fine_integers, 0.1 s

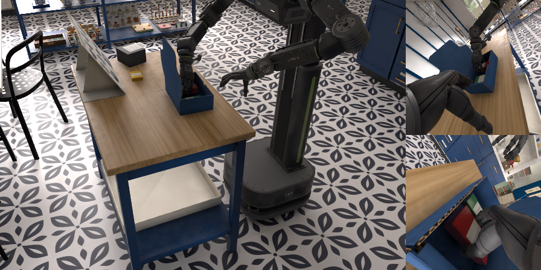R 488 -41 811, 31 -2 -95, 5 100 0, 45, tips 12 10 105, 17 67 105, 3 67 105, -10 67 102, -23 64 91. L 368 210 917, 15 -18 -97, -56 80 -23, 81, tips 13 10 103, 18 -89 104, 3 -89 105, -11 -90 102, -24 -88 86. Base. Camera 1010 1379 1651, -32 -74 -59, -92 39 0
48753,-4066,81092,677,28249,-124,4515,1225,952,10451,1730,6709,10544,324,6746,10495,-1032,6743,10177,-2292,6354,9147,36824,21033,91678,-9219,28929,-3274,8060,1295,1040,10324,1757,-8915,10420,313,-8929,10528,-1078,-9011,10247,-2379,-8794,8571,0,0,0

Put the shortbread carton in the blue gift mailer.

48718,-4047,79848,669,28227,-134,3000,1202,2301,10309,1723,6001,10494,353,6318,10433,-1004,6433,10146,-2296,6339,9148,36775,21016,91694,-9219,28929,-3277,8060,1300,1018,10349,1751,-8937,10430,314,-8941,10527,-1072,-9010,10249,-2357,-8765,8608,-4,-23,-1
